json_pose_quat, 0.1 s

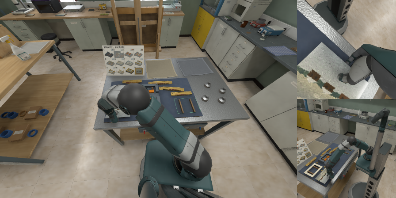R 334 464 40, 59 11 -80, -79 -14 -60, 16, tips 15 25 124, 15 69 126, 7 44 74. Base. Head 6 55. Camera 12 181 771, 57 6 -82, 10 -99 0
{"arm": {"position": [0.334, 0.464, 0.040], "rotation": [0.242, -0.728, 0.608, -0.204], "gripper": 0.016, "thumb": [0.015, 0.025, 0.124], "index": [0.015, 0.069, 0.126], "middle": [0.007, 0.044, 0.074]}, "base": [0.000, 0.000, 0.000], "head": [0.105, 0.960]}

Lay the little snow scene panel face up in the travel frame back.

{"arm": {"position": [0.337, 0.465, 0.040], "rotation": [0.243, -0.728, 0.608, -0.204], "index": [0.015, 0.069, 0.125], "middle": [0.007, 0.043, 0.074]}}
